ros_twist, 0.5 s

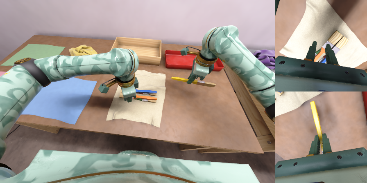R 500 -239 91, 1 1 -100, 95 -32 1, 9. L 398 61 71, 1 0 -100, 94 35 1, 26. Base. Camera 169 4 480, 54 3 -84, 6 -100 0

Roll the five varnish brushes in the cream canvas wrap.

right_twist: {linear: {x: -0.030, y: 0.128, z: -0.007}, angular: {x: 0.08, y: -0.01, z: 0.11}}
right_gripper: {position: 0.007}
left_twist: {linear: {x: -0.048, y: 0.059, z: -0.001}, angular: {x: -0.01, y: 0.00, z: 0.68}}
left_gripper: {position: 0.029}
cmd_vel: {linear: {x: 0.000, y: 0.000}, angular: {z: 0.000}}
